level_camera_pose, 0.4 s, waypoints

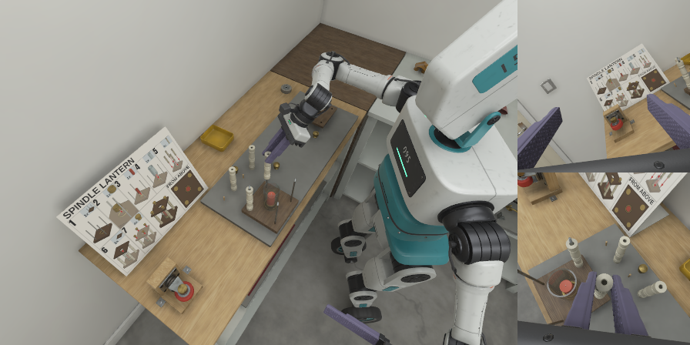R 43 782 622, -52 83 -17, -27 3 96, 22. L 135 697 82, -83 7 55, 53 40 75, 128. Base. Camera 1012, 1 82 58, 100 -2 0
R511695405448583483473503596022 L534674270417507555553540575128 B500500500

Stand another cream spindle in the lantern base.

R511697405448584482473504596008
